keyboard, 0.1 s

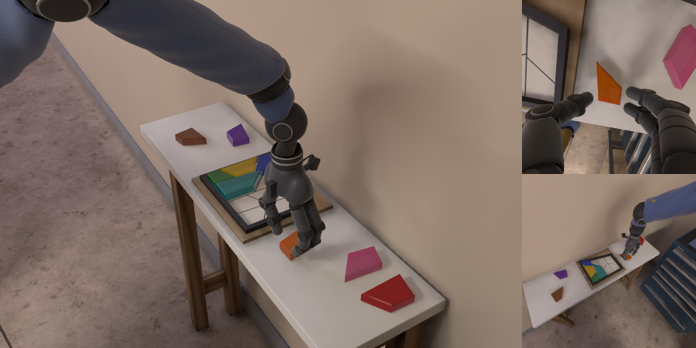R 36 775 874, 2 100 -2, 65 -3 -76, 53, tips 0 -38 176, 15 38 178, -15 37 178. Base. Camera 820, -2 58 82, 100 3 0

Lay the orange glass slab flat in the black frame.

> f4 x10 thumb 0 6 -1 index 0 -4 -1 middle 0 -3 -1
